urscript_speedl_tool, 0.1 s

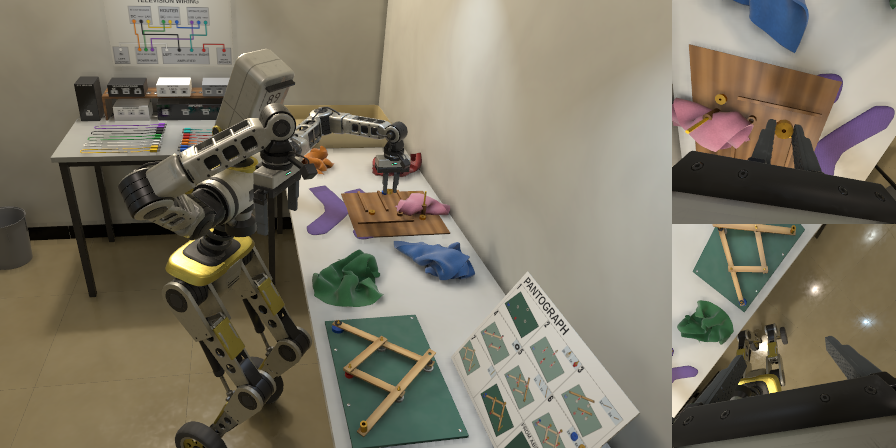R -95 577 1002, 0 100 0, -45 0 -89, 110. L 228 848 1695, 0 100 0, -99 0 -16, 23. Base. Camera 999, 2 51 86, 100 -5 0

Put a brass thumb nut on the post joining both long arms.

speedl(in_tool([0.000, 0.000, 0.000, 0.00, 0.00, 0.00]), a=5) # right
rq_move(0) # right
speedl(in_tool([0.144, 0.066, 0.001, 0.02, -0.01, -0.36]), a=5) # left
rq_move(255) # left
set_base([0.000, 0.000, 0.00])
